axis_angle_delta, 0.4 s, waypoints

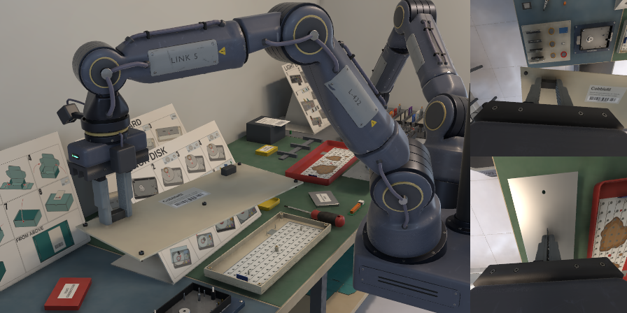R 373 -530 63, 1 0 -100, 100 0 1, 2. L 377 607 361, -1 0 -100, -20 -98 1, 27. Base. Camera -235 1229 754, 50 -80 -34, -85 -53 -2

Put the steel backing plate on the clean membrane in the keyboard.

right position: 0.2 5.1 3.6; rotation: -1.00 -0.02 0.08 0.2; gripper: 0.0
left position: 0.0 0.0 0.0; rotation: -0.87 0.49 0.01 0.4; gripper: 0.1
base: 0.0 0.0 0.0
